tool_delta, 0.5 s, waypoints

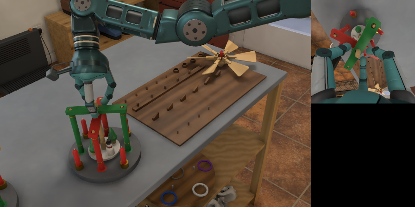R -182 507 687, 0 100 1, 0 -1 100, 36, tips 0 -43 152, 15 9 153, -16 9 153. Base. Camera 690, -3 60 80, 100 5 0

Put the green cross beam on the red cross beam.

R499500492500500500501t500510500i503501500m497501500 B500500500
